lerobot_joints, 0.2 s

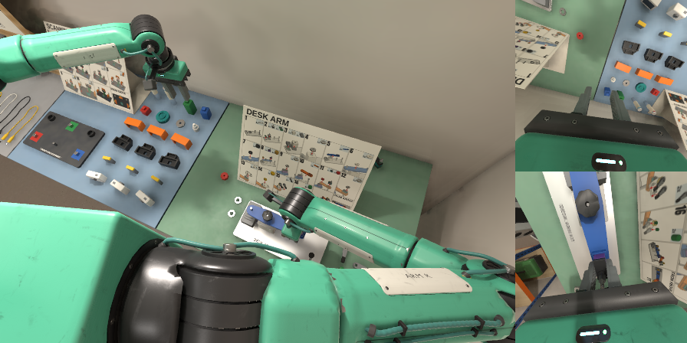R joints 16 68 -66 126 -139 69 -8, 299 -325 115, 0 0 -100, 94 -34 0, 19. L joints 85 21 -97 86 -94 81 -125, 622 47 321, 0 0 -100, 19 98 0, 37. Torso joints 869. Base. Camera 89 -326 968, 41 15 -90, 11 -99 -11
{"right_j1.pos": 15.5, "right_j2.pos": 68.5, "right_j3.pos": -66.0, "right_j4.pos": 126.1, "right_j5.pos": -139.4, "right_j6.pos": 68.6, "right_j7.pos": -8.1, "right_grip.pos": 17, "left_j1.pos": 84.7, "left_j2.pos": 20.7, "left_j3.pos": -96.9, "left_j4.pos": 85.7, "left_j5.pos": -94.5, "left_j6.pos": 81.0, "left_j7.pos": -125.3, "left_grip.pos": 33, "t1.pos": 869.2, "forward.pos": 0.0, "left.pos": 0.0, "turn_left.pos": 0.0}

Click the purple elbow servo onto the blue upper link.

{"right_j1.pos": 15.5, "right_j2.pos": 68.5, "right_j3.pos": -66.0, "right_j4.pos": 126.1, "right_j5.pos": -139.5, "right_j6.pos": 68.6, "right_j7.pos": -8.1, "right_grip.pos": 0, "left_j1.pos": 84.6, "left_j2.pos": 20.7, "left_j3.pos": -96.9, "left_j4.pos": 85.7, "left_j5.pos": -94.5, "left_j6.pos": 80.9, "left_j7.pos": -125.2, "left_grip.pos": 33, "t1.pos": 869.4, "forward.pos": 0.0, "left.pos": 0.1, "turn_left.pos": 0.0}
